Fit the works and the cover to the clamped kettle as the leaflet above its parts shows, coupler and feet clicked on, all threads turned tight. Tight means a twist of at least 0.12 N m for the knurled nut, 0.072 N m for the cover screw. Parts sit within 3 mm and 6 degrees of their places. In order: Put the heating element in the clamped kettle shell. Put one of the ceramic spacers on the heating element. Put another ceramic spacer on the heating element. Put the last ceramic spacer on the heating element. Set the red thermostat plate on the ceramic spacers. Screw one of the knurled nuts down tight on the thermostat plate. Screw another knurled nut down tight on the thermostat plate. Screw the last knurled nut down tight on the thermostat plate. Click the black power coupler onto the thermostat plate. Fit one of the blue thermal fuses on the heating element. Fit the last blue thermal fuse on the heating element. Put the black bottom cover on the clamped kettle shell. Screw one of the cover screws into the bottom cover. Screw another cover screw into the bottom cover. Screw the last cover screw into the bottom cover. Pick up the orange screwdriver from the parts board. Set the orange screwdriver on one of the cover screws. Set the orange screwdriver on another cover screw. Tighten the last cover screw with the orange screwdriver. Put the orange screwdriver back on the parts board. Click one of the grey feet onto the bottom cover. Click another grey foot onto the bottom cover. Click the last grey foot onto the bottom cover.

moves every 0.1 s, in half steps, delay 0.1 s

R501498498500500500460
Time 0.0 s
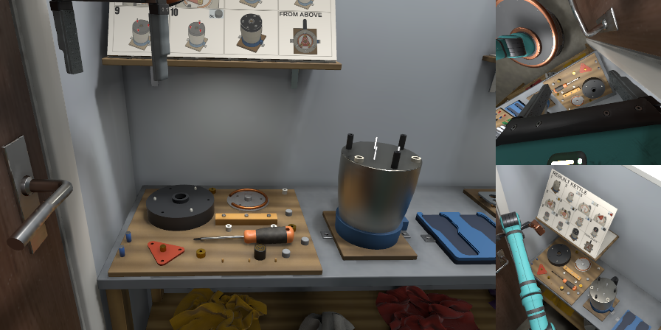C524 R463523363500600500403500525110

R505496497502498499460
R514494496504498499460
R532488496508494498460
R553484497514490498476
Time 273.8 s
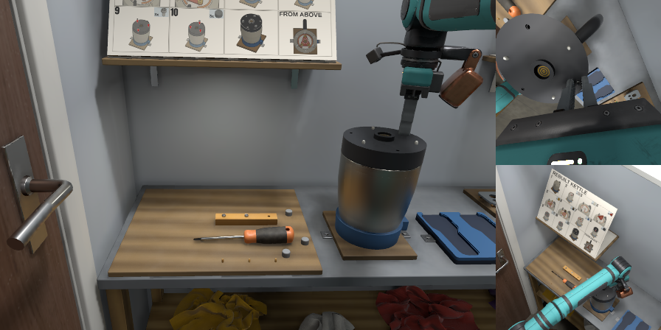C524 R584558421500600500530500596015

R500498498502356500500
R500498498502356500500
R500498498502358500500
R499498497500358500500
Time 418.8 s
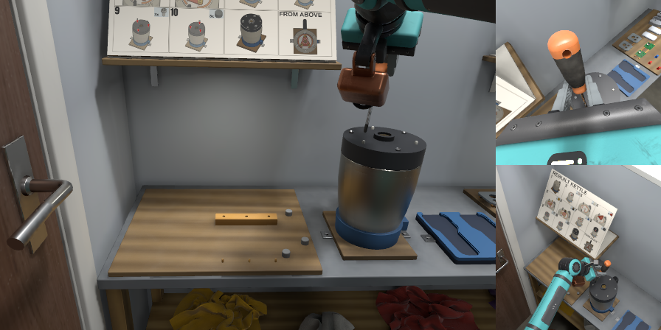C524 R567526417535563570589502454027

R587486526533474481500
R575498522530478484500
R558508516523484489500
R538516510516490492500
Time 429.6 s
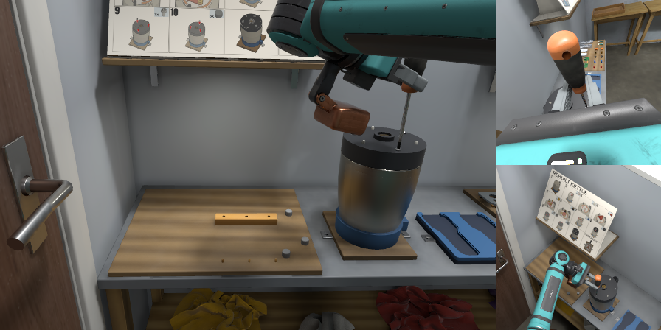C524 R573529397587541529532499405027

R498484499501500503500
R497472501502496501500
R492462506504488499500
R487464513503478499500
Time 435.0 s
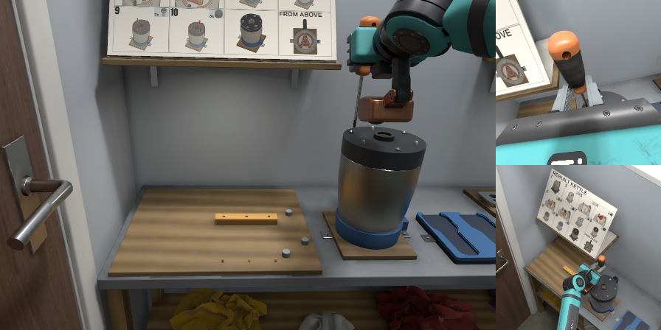C524 R558526421498542591600500502027

R472498499 B503489500
R474498497 B502491500
R476498497 B502492500
R480498498 B502493500
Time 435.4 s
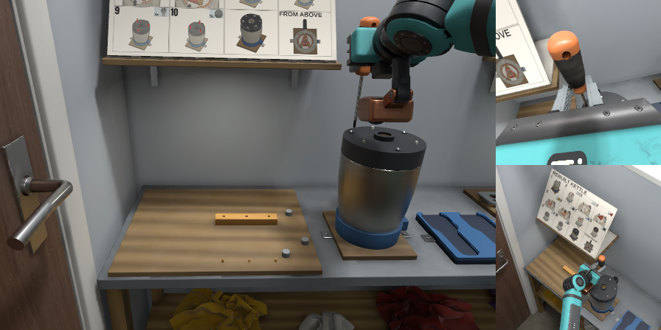C524 R558526421498542591600500502027

R484498500 B501494500
R490498498 B501496500
R492498496
hold
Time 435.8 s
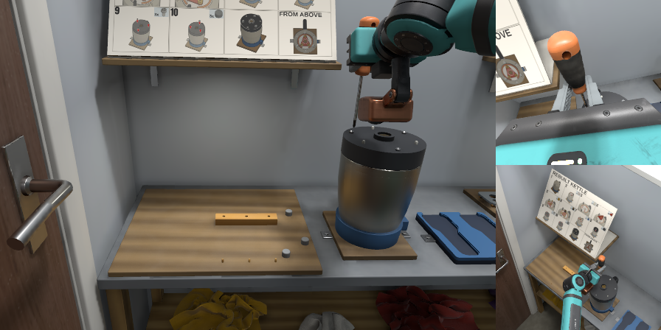C524 R558526421498542591600500502027

hold
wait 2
R498498498500498500500
R498498498500496500500
R496498498500490500500
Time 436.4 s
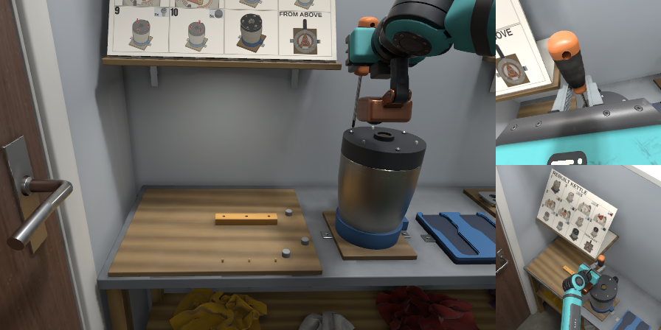C524 R557526421498542591600500502027

R496498498500484500500
R496498498500478500500
R498498498500474500500
R498498498500470500500
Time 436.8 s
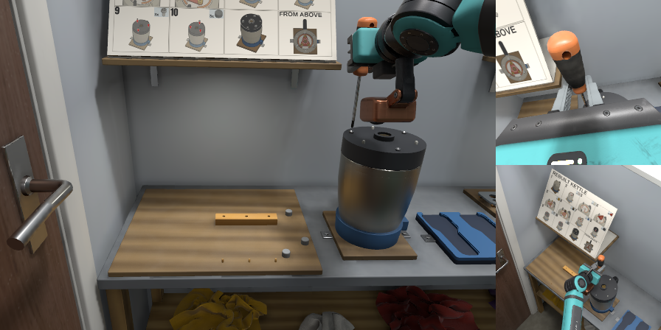C524 R557526421491542590599500510027

R498496498500470500500
R498496498500472500500
R499496498502476500500
R499498498502482501500
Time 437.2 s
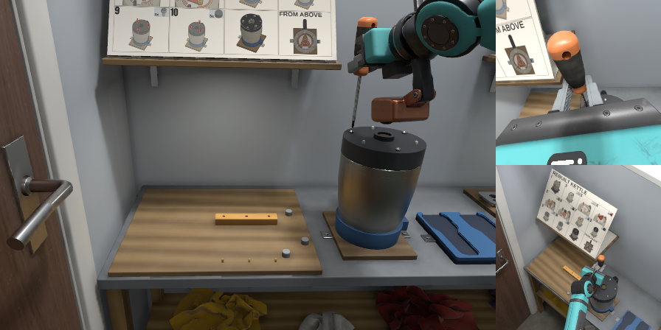C524 R556526421476542587596500527027

hold
R498498499500494500500
hold
hold
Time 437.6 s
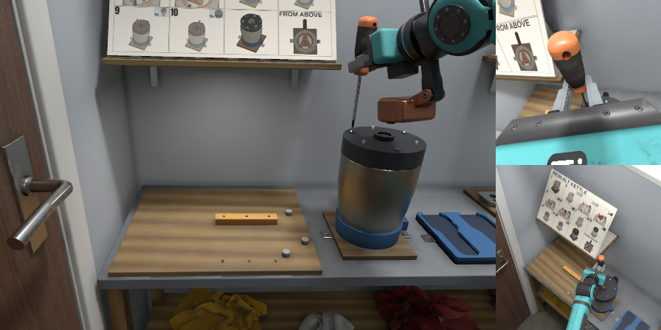C524 R556526421469541586594500534027

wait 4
R500498496
hold
hold
hold
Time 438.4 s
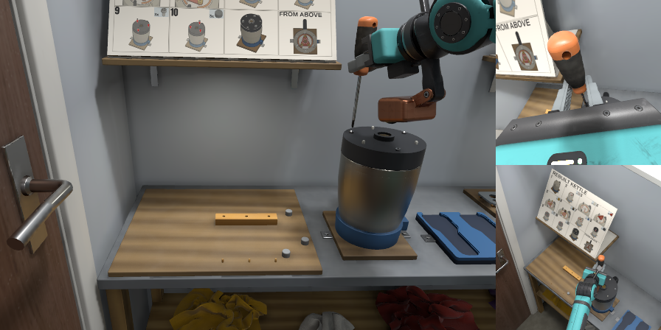C524 R556526421468542585594500535027

hold
R500502500
R499506502
R499510502
R498510499
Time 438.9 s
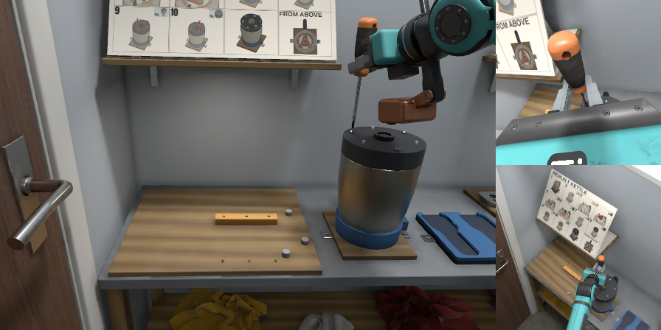C524 R556527421468542585594500535027

R499508497
R499508497
R499506497
R498506499500502500500
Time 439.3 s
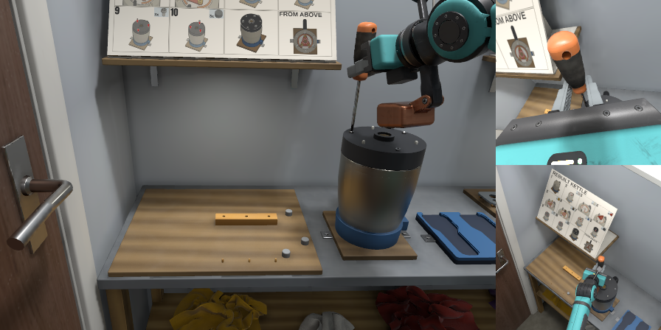C524 R556529421468541585594500535027

R501504498498510499500
R501504498498518499500
R500504500498526499500
R500504500498528499500
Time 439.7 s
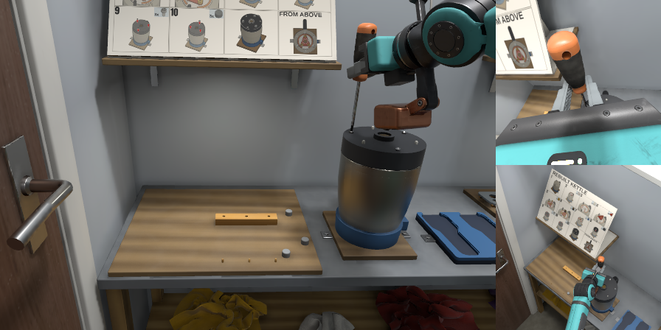C524 R556529421473541587596500529027

R500504500496530499500
R500504500498528500500
R500504500498528502500
R502504500498528502500
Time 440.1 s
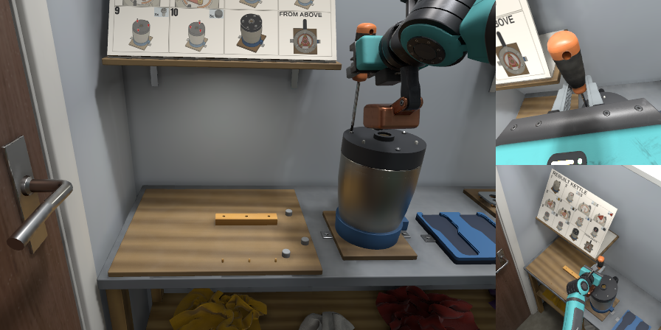C524 R556529421489541590599499513027

R502502500498530502500
R500502500500530500500
R500502498500530500500
R500502498500530500500
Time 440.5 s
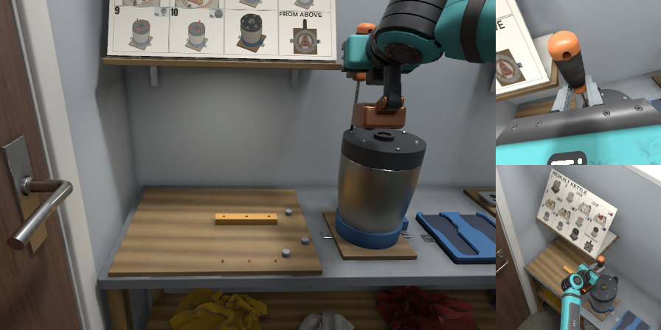C524 R557529421504542591600499496027

R502502498500530502500
R502504498500530502500
R502504498500530502500
R502504500500530500500
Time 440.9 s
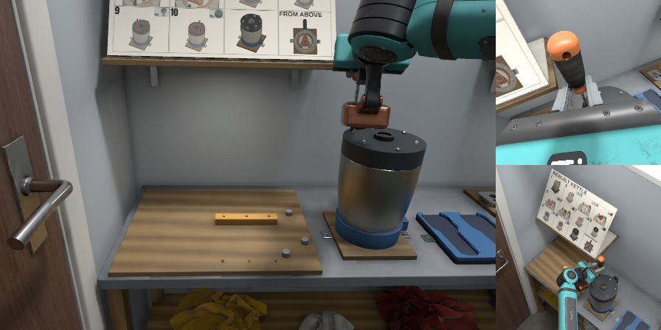C524 R557529421519541589598500480027

R500504500498530500500
R502504499499530502500
R502504499501530502500
R501504497501530502500
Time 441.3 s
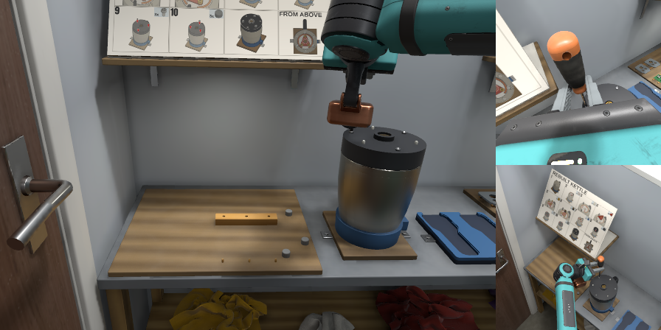C524 R557529421533542585593499464027

R501504497500530500500
R501504497501530502500
R502504499501530502500
R502504499501532502500
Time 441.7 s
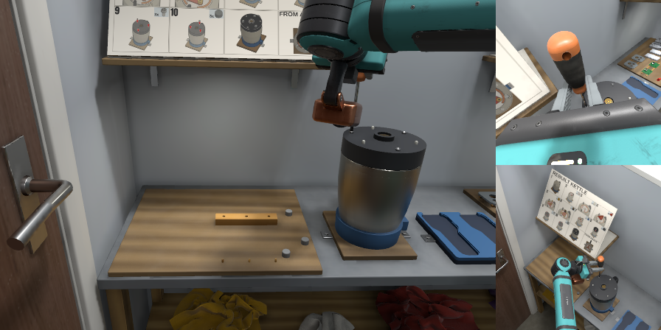C524 R557529421546541578586499449027

R502504499501532502500
R502504499501530502500
R502504499501522502500
hold
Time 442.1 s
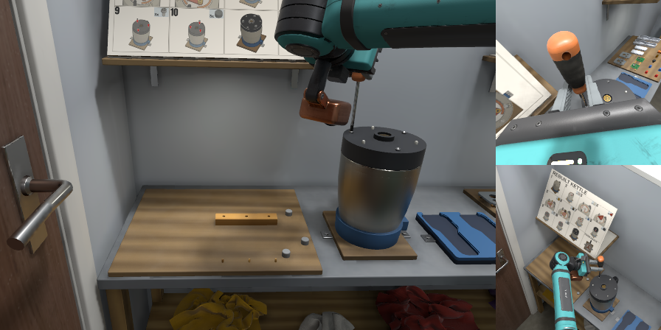C524 R558529421558541570577500436026

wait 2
R501496502
R500488500
R500480497
R499470490496504501500
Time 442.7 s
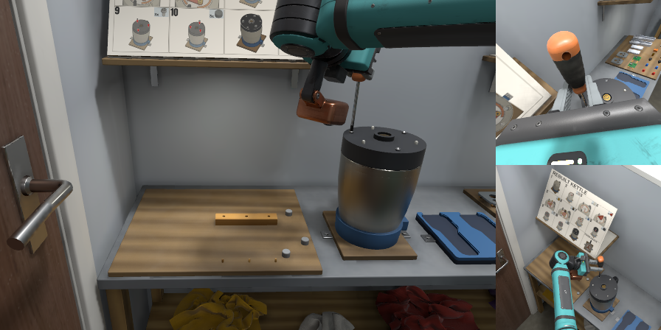C524 R558529421560541569575500434026

R498466473494504505500
R492476458491504508500
R487494447489506512500
R475512449484510518500
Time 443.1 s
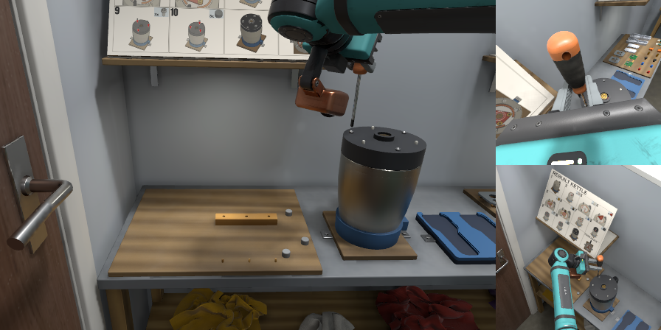C524 R557525418560545566574500433026

R463542458478518523500
R451568463471522530500
R439594473467528538500
R430614478463532545500
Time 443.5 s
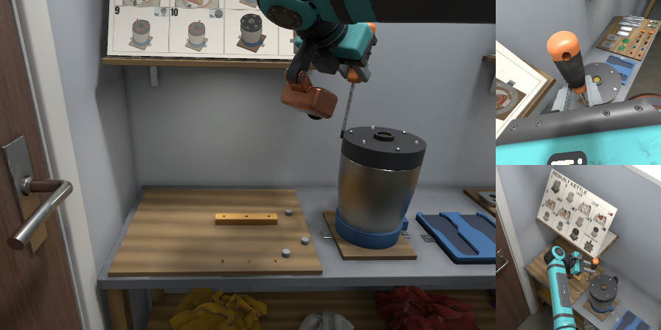C524 R552530410559559556568501427026

R424626481463534552500
R418630481462536554500
R418630481467536557500
R417630481470536559500
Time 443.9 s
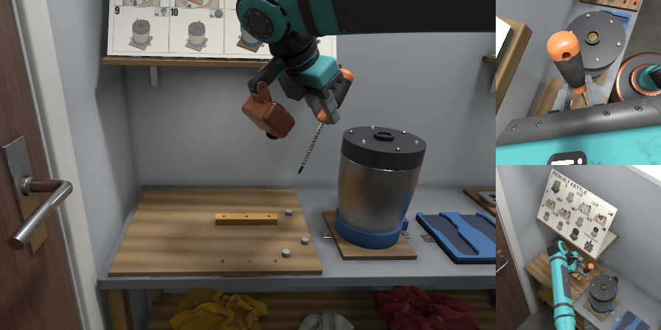C524 R540550407548582531553501415027

R420632483472536562500
R422632482475536564500
R426630484479536565500
R427628484482536566500
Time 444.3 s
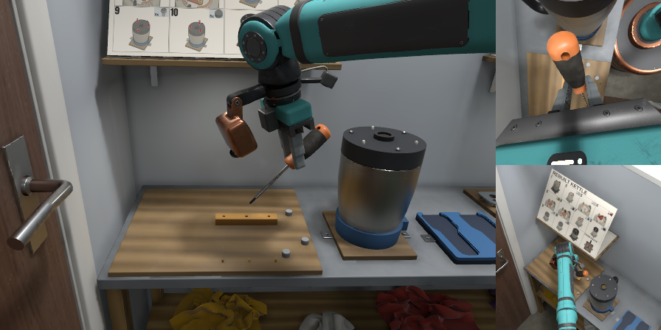C524 R526572405521597509535501406026

R429624484486536565500
R432618485488534563500
R442606486491530553500
R455590489495522544500
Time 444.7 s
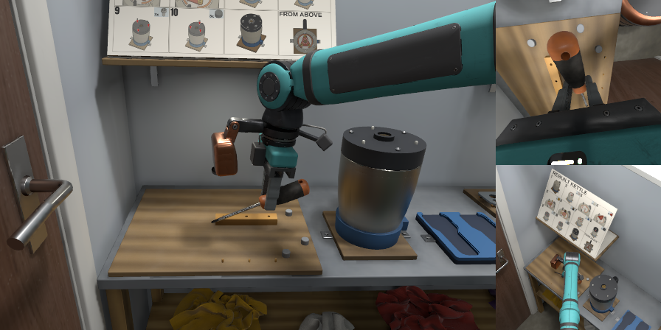C524 R514593402486599498515500401026

R473572491499516528500
R486554493501508516500
R496538496
R500526498
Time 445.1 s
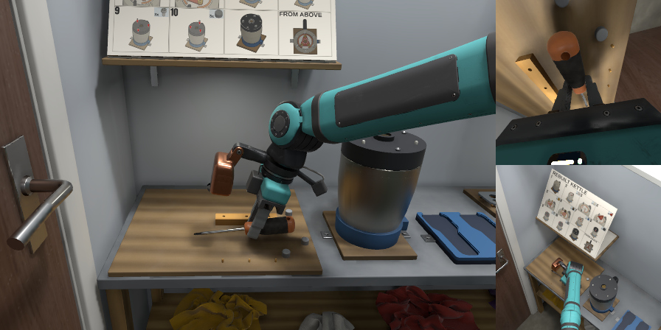C524 R508607401467594499504500400026

hold
R502506498
hold
hold
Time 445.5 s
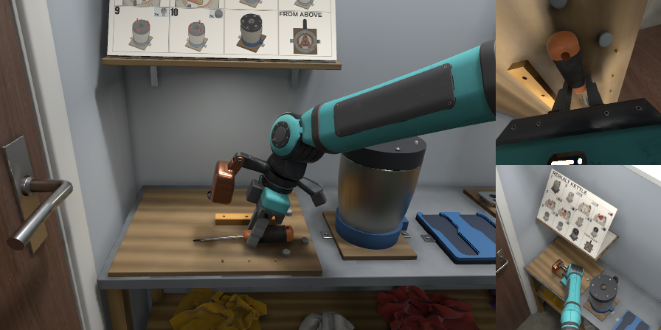C524 R508610400466594499504500400026

R502498498500500500516
hold
hold
hold
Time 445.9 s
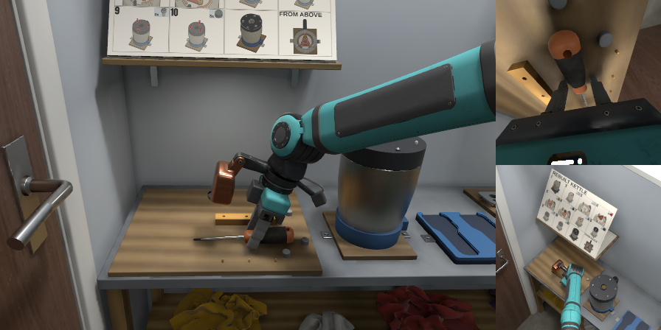C524 R508611400465594499504500400042

hold
R500498500
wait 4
R502496496
hold
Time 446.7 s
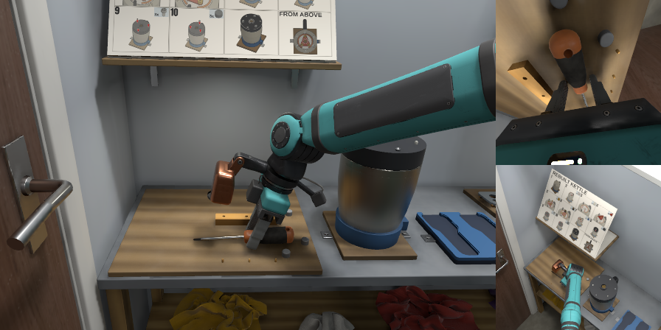C524 R508611401466594499504500400042

hold
R502496498 E500509
E500532
E500560
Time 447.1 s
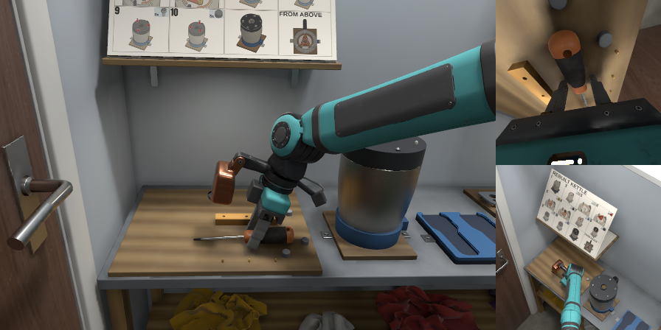C524 R508610400466594499504500400042

E500580
E500577
E500554
hold
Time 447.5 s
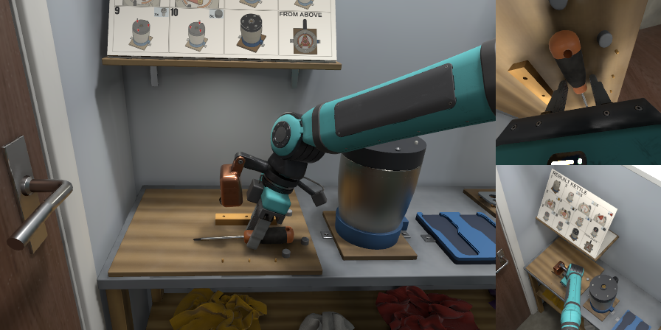C524 R508610401466594499504500400042

hold
hold
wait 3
R502488498
R502478498
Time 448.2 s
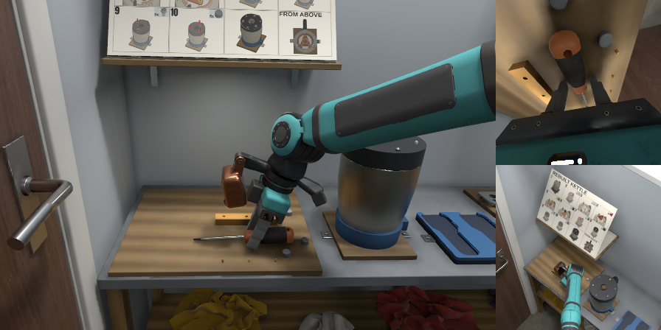C524 R508610401466594499504500400042

R502462498500502500500
R506452498500502498500
R518452497500508494500
R532458497500514488500
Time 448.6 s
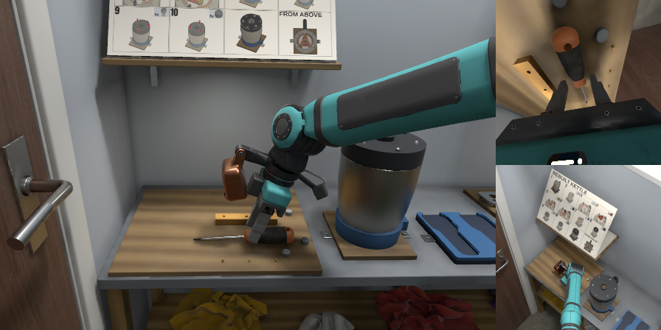C524 R508606401466594499503500400042

R550470495500524482500
R564480494498530478488
R576492494497534474500
R582500494496536472500
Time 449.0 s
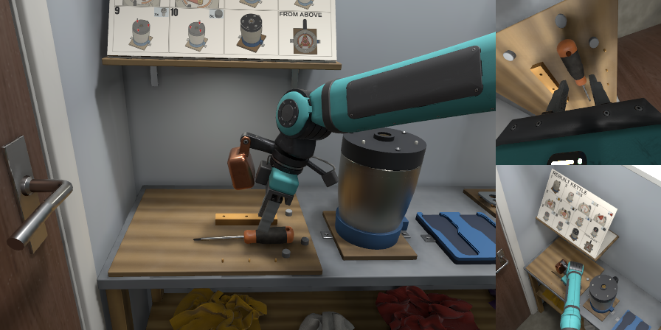C524 R515600400474596502492500400030

R580508494494536472500
R576514494493536473500
R565522497494532477500
R552526499494526481500
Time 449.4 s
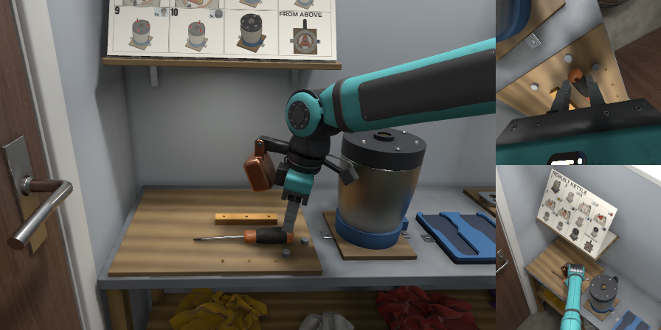C524 R528601399489599503472499404030

R535524503495518485500
R522518502496512491500
R512510502
hold
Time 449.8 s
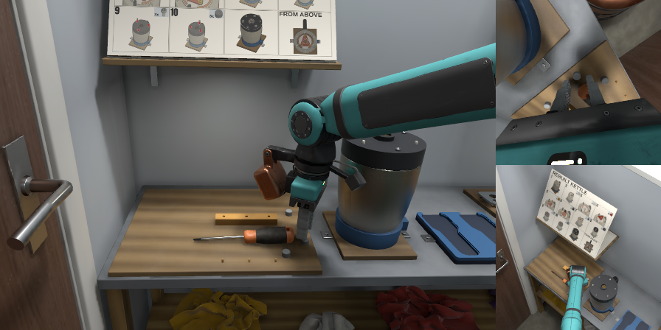C524 R535605400499600500460500409030

hold
hold
R501502497
R501508497
R501516497
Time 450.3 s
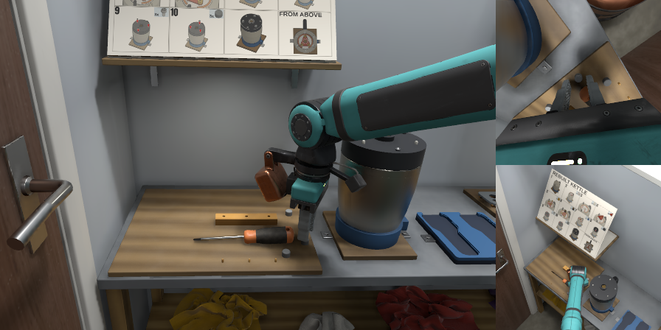C524 R535606400500600500459500409030

R501518497
R501518497
R501514497
R502508499
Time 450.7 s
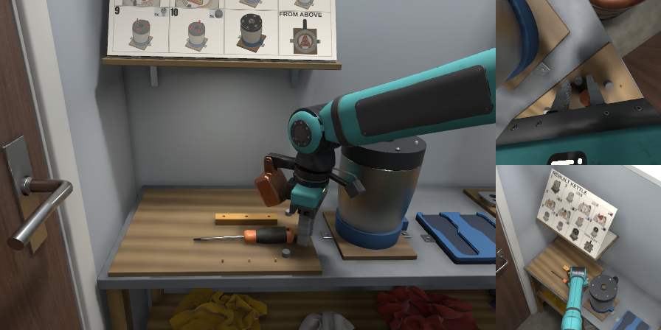C524 R535609400500600500459500409030

hold
hold
R501498497500502500477
hold
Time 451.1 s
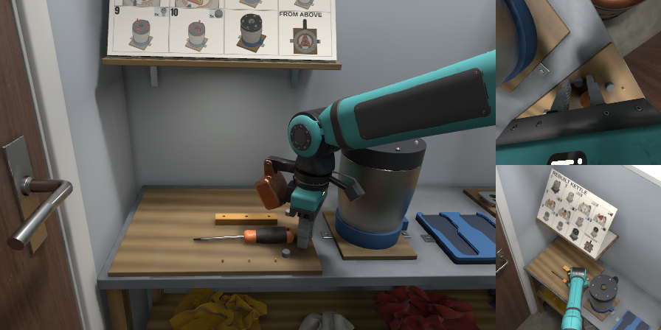C524 R535611400500600500459500409030

hold
hold
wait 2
R502488499
R501478497
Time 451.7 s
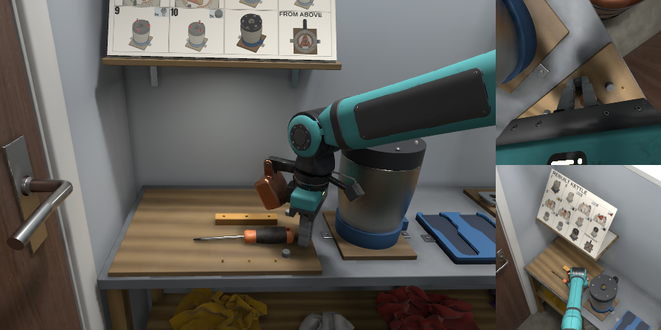C524 R535611400500600500458500409015

R503456492
R504436485501498497500
R510408473
R515388465500498496500
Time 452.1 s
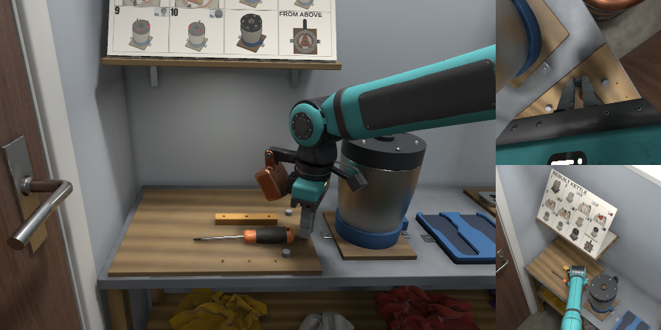C524 R536604399500600500458500409015

R523376459
R532368459500500496500
R545370464
R557372470
